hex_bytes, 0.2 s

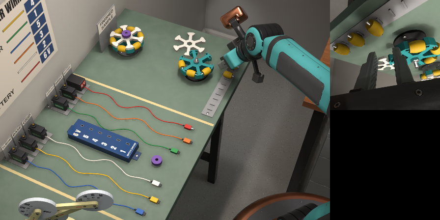R 163 1095 1057, -36 82 44, -77 0 -64, 25. Camera 1164, -2 78 62, 100 2 0

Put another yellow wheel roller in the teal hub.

8777CF8146987F45F5C68
